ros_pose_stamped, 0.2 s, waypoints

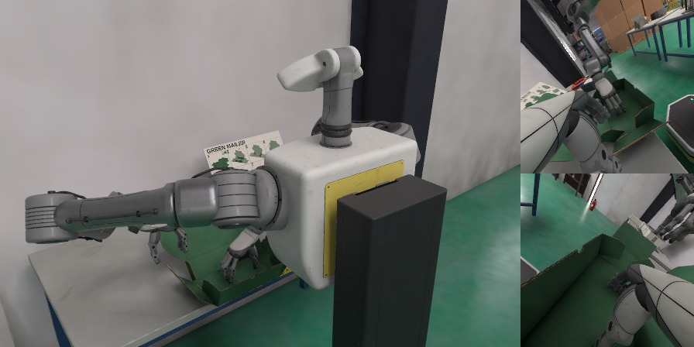R 510 -4 817, 1 2 -100, -7 100 2, 98, tips 9 -6 134, 25 108 135, 7 108 134, -12 109 131. L 533 234 968, -9 -11 -99, -8 99 -10, 71, tips 12 -7 134, 25 -96 136, 6 -94 135, -11 -94 131. Base. Camera -629 612 1726, 79 -48 -39, -53 -84 -3
right_pose: {position: {x: 0.5096, y: -0.0041, z: 0.8166}, orientation: {x: -0.035, y: 0.999, z: 0.008, w: 0.003}}
right_gripper: {position: 0.0980}
right_thumb: {thumb_x: 0.0093, thumb_y: -0.0061, thumb_z: 0.1339}
right_index: {index_x: 0.0248, index_y: 0.1080, index_z: 0.1354}
right_middle: {middle_x: 0.0067, middle_y: 0.1082, middle_z: 0.1343}
right_ring: {ring_x: -0.0116, ring_y: 0.1090, ring_z: 0.1314}
left_pose: {position: {x: 0.5326, y: 0.2341, z: 0.9679}, orientation: {x: 0.038, y: -0.997, z: 0.052, w: 0.045}}
left_gripper: {position: 0.0714}
left_thumb: {thumb_x: 0.0115, thumb_y: -0.0075, thumb_z: 0.1338}
left_index: {index_x: 0.0248, index_y: -0.0955, index_z: 0.1357}
left_middle: {middle_x: 0.0062, middle_y: -0.0945, middle_z: 0.1353}
left_ring: {ring_x: -0.0113, ring_y: -0.0945, ring_z: 0.1310}
base: {forward: 0.0000, left: 0.0000, turn_left: 0.000}

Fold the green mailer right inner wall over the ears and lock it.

right_pose: {position: {x: 0.5076, y: -0.0060, z: 0.8095}, orientation: {x: -0.044, y: 0.999, z: 0.002, w: 0.000}}
right_gripper: {position: 0.0962}
right_thumb: {thumb_x: 0.0084, thumb_y: -0.0053, thumb_z: 0.1339}
right_index: {index_x: 0.0247, index_y: 0.1080, index_z: 0.1354}
right_middle: {middle_x: 0.0067, middle_y: 0.1084, middle_z: 0.1354}
right_ring: {ring_x: -0.0115, ring_y: 0.1084, ring_z: 0.1313}
left_pose: {position: {x: 0.5540, y: 0.1976, z: 0.9637}, orientation: {x: 0.037, y: -0.996, z: 0.034, w: 0.070}}
left_gripper: {position: 0.0590}
left_thumb: {thumb_x: 0.0128, thumb_y: -0.0141, thumb_z: 0.1337}
left_index: {index_x: 0.0247, index_y: -0.0893, index_z: 0.1357}
left_middle: {middle_x: 0.0061, middle_y: -0.0877, middle_z: 0.1353}
left_ring: {ring_x: -0.0113, ring_y: -0.0883, ring_z: 0.1310}
base: {forward: 0.0005, left: 0.0003, turn_left: 0.000}
